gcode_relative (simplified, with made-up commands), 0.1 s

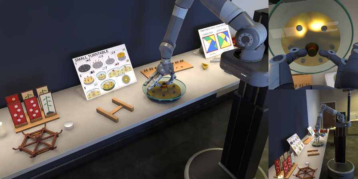R 283 -428 81, 6 -2 -100, 99 -9 6, 35, tips 0 -30 158, 30 125 157, 0 28 160, -30 125 157. Base. Camera 1101 822 972, -36 -77 -53, -89 45 -4

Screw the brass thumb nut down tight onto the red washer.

G91 G1 X-0.4 Y0.8 Z-0.1 A0.1 B0.2 C12.4 S34.7
